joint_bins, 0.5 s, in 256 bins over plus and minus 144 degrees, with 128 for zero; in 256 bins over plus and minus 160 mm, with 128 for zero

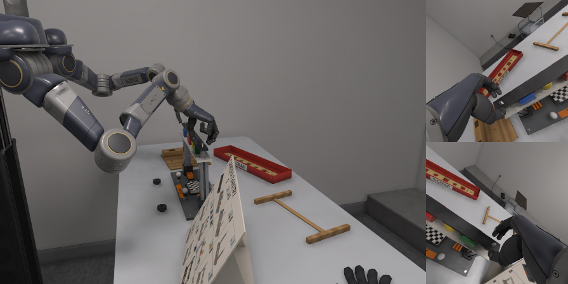R joints 22 51 -59 94 20 -89 43, 560 -83 1019, 1 0 -100, 100 2 1, 31, tips 15 22 124, 24 68 126, 7 67 125, -10 42 56, -22 42 51. L joints 58 68 -81 96 47 -69 35, 562 264 1018, 1 0 -100, -100 0 -1, 31, tips 15 -22 124, 23 -67 125, 6 -68 125, -10 -43 56, -22 -41 51. Torso joints 660. Base. Camera 338 -1142 1340, 23 93 -29, 97 -24 -2

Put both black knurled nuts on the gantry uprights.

128 123 124 141 123 119 134 143 128 122 128 128 137 128 128 137 128 128 127 134 128 127 131 135 126 124 144 124 122 135 143 128 134 128 128 119 128 128 119 128 128 130 134 128 129 132 128 128 128 128
